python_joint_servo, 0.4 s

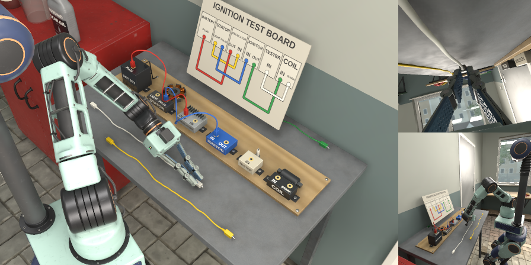R joints -77 53 -32 115 -27 60 -33, 364 80 36, 20 -87 -45, 98 22 2, 12. Torso joints 342. Base. Camera -77 -603 1123, 38 56 -74, 83 -55 0
arm.servo_j([-1.340, 0.933, -0.567, 2.011, -0.471, 1.052, -0.571])
arm.gripper.move(0.012)
torso.move(0.342)
base.move(0.000, 0.000, 0.000)

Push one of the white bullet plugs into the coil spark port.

arm.servo_j([-1.275, 0.731, -0.674, 2.082, -0.459, 1.002, -0.544])
arm.gripper.move(0.000)
